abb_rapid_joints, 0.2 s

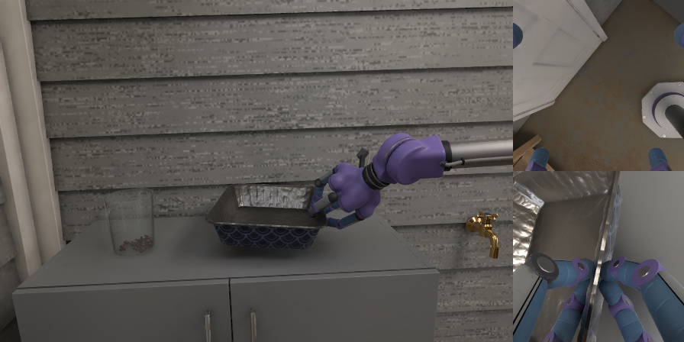R joints -19 65 120 33 -53 -109, 596 -476 85, 79 -12 -60, -59 14 -80, 12, tips 0 -17 179, 13 1 179, 1 14 179, -15 -1 180. L joints 42 112 142 -103 111 -45, 350 371 440, 38 14 -91, 56 -82 11, 195, tips 0 110 179, 110 0 179, 0 -110 179, -110 0 179. Camera 162 272 385, 63 -74 -22, -77 -64 -3
T_ROB_R: MoveAbsJ [-19.1,65.1,119.5,33.0,-52.8,-109.4], vmax, fine, tool0;
T_ROB_R: g_MoveTo 11.8;
T_ROB_R: Set_thumb [0.0,-17.3,178.6];
T_ROB_R: Set_index [13.3,0.9,179.2];
T_ROB_R: Set_middle [0.5,14.0,178.5];
T_ROB_R: Set_ring [-15.0,-1.3,179.6];
T_ROB_L: MoveAbsJ [41.8,112.3,141.6,-103.1,111.3,-45.0], vmax, fine, tool0;
T_ROB_L: g_MoveTo 195.4;
T_ROB_L: Set_thumb [0.0,109.8,178.8];
T_ROB_L: Set_index [109.9,0.0,178.8];
T_ROB_L: Set_middle [0.0,-109.9,178.8];
T_ROB_L: Set_ring [-109.9,0.0,178.8];

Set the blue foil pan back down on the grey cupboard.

T_ROB_R: MoveAbsJ [-15.3,56.2,118.2,35.1,-63.0,-114.5], vmax, fine, tool0;
T_ROB_R: g_MoveTo 10.1;
T_ROB_R: Set_thumb [0.0,-16.4,178.1];
T_ROB_R: Set_index [11.8,0.1,177.7];
T_ROB_R: Set_middle [0.0,13.5,178.4];
T_ROB_R: Set_ring [-12.6,-0.3,178.4];
T_ROB_L: MoveAbsJ [41.8,112.2,141.6,-103.3,111.5,-45.1], vmax, fine, tool0;
